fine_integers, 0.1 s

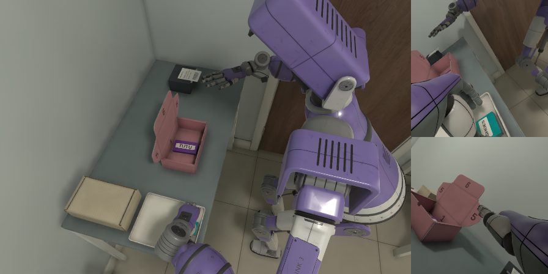R 440 -287 837, 45 35 -82, 64 52 57, 27, tips 55 104 74, 26 139 103, 4 153 102, -18 145 97. L 358 290 792, 0 0 -100, -7 100 0, 57, tips 15 -11 124, 21 -83 126, 4 -83 125, -13 -83 122. Base. Camera 236 501 1670, 18 -53 -83, -95 -32 -1
43978,-28695,83674,11905,25027,7779,2748,5523,10356,7423,2597,13880,10258,411,15328,10193,-1775,14475,9741,35824,29038,79151,-1162,31352,65,5730,1494,-1072,12433,2087,-8277,12556,399,-8326,12517,-1253,-8348,12182,0,0,0

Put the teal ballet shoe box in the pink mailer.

43996,-28700,83661,11907,25028,7778,2864,5614,10356,7475,2708,14368,9653,413,15343,10176,-1785,14489,9725,35958,28343,76951,-1169,31342,59,5708,1490,-1103,12432,2089,-8262,12555,403,-8398,12518,-1256,-8333,12180,13,-2,0
